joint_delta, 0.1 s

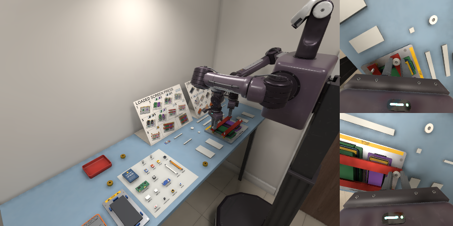R joints 88 48 -116 107 -63 -9 -54, 419 -220 67, 0 0 -100, 35 -94 0, 21. L joints 90 8 -118 92 -61 -1 53, 418 1 66, 0 -1 -100, 87 -50 0, 21. Torso joints 846. Base. Camera -82 920 774, 61 -61 -51, -71 -70 -1

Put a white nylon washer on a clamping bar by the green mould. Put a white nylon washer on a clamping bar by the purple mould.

R495498499497504497499494 L496499498497502497499494 B500500500
